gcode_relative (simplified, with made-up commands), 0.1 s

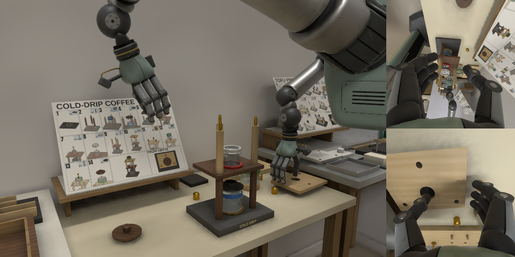R 332 -283 56, 0 0 -100, 32 95 0, 82, tips 0 -51 145, 23 50 147, 0 49 147, -23 49 147. L 521 264 361, -14 -35 -93, 93 -37 0, 50, tips 0 35 145, 23 -33 146, 0 -33 147, -23 -33 147. Base. Camera -13 815 466, 58 -79 -20, -81 -59 -1

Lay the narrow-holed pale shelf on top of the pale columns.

T1 G91 G1 X-0.4 Y-0.1 Z-7.3 A0.0 B0.0 C0.0 S75.0
T1 M100 (thumb) 0.0 3.3 0.0
T1 M100 (index) 0.0 -2.6 0.0
T1 M100 (middle) 0.0 -3.0 0.0
T1 M100 (ring) 0.0 -2.8 0.0
T2 G91 G1 X0.0 Y0.0 Z0.0 A0.0 B0.0 C0.0 S50.1
